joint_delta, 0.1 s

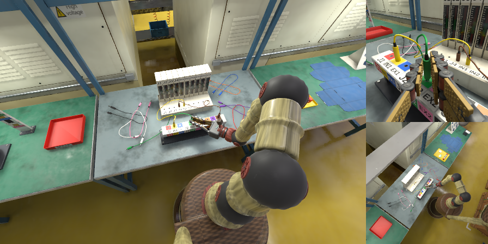R joints 36 8 68 100 98 79 3, 489 2 155, 69 70 -18, 71 -70 1, 12. Torso joints 248. Base. Camera 41 173 925, 50 -12 -86, -23 -97 0

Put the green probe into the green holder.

R497512505490505496493495
